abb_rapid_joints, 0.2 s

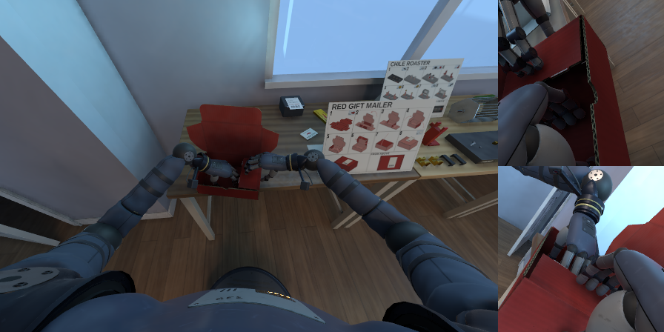R joints 38 29 -52 87 107 -50 -67, 499 14 867, 3 53 -84, 6 84 53, 60, tips 15 9 125, 21 84 125, 4 85 126, -12 84 122, -27 86 109. L joints 24 33 -31 102 65 -75 -41, 477 136 817, 1 0 -100, -27 96 0, 50, tips 15 -19 124, 20 -84 125, 3 -83 125, -12 -85 122, -27 -87 109. Torso joints 699. Base. Head 5 52. Camera 122 5 1404, 62 6 -79, 9 -100 0
T_ROB_R: MoveAbsJ [38.2,29.3,-52.0,87.1,106.5,-49.9,-67.2], vmax, fine, tool0;
T_ROB_R: g_MoveTo 60.2;
T_ROB_R: Set_thumb [15.2,9.1,124.6];
T_ROB_R: Set_index [21.0,84.0,125.3];
T_ROB_R: Set_middle [3.8,84.8,125.8];
T_ROB_R: Set_ring [-12.4,84.5,121.9];
T_ROB_R: Set_little [-27.2,86.1,108.9];
T_ROB_L: MoveAbsJ [24.3,33.4,-31.2,101.5,65.2,-75.2,-41.5], vmax, fine, tool0;
T_ROB_L: g_MoveTo 49.8;
T_ROB_L: Set_thumb [14.6,-18.8,123.6];
T_ROB_L: Set_index [19.8,-84.0,124.9];
T_ROB_L: Set_middle [3.5,-83.2,124.8];
T_ROB_L: Set_ring [-12.4,-85.1,121.8];
T_ROB_L: Set_little [-27.3,-86.8,109.3];
Set_torso [699.5];
Set_base [0.0,0.0,0.0];
Set_head [5.0,51.9];

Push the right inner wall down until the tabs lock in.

T_ROB_R: MoveAbsJ [41.5,29.4,-56.0,87.3,103.2,-48.9,-62.5], vmax, fine, tool0;
T_ROB_R: g_MoveTo 58.8;
T_ROB_R: Set_thumb [15.2,8.2,124.6];
T_ROB_R: Set_index [21.0,79.0,125.3];
T_ROB_R: Set_middle [3.8,84.5,125.9];
T_ROB_R: Set_ring [-12.4,79.5,121.9];
T_ROB_R: Set_little [-27.2,80.1,108.9];
T_ROB_L: MoveAbsJ [23.7,33.4,-31.8,100.1,64.9,-75.1,-42.5], vmax, fine, tool0;
T_ROB_L: g_MoveTo 57.3;
T_ROB_L: Set_thumb [14.6,-10.7,124.4];
T_ROB_L: Set_index [20.7,-83.4,125.2];
T_ROB_L: Set_middle [3.6,-82.7,124.6];
T_ROB_L: Set_ring [-12.6,-85.2,121.8];
T_ROB_L: Set_little [-27.4,-86.9,108.8];
